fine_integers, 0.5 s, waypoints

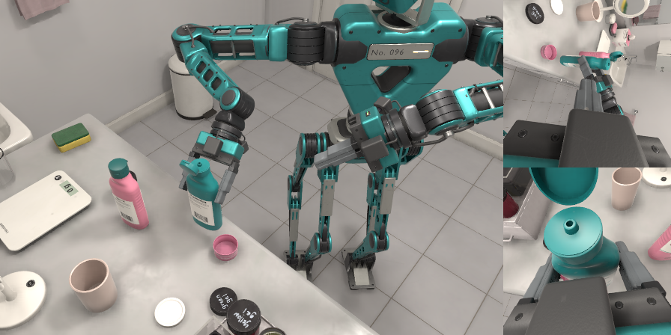R 386 -479 167, 71 -39 -59, -49 -87 0, 78. L 453 -247 318, -3 -85 -53, -33 -49 80, 0. Camera 979 -401 844, -70 3 -71, 4 100 0
38564,-47901,16721,25302,-6581,12885,7845,45288,-24747,31777,20997,-3816,1645,0

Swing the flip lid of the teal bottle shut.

41442,-39120,17978,27431,-1697,14046,6874,47561,-22618,31513,21038,-3618,1761,38
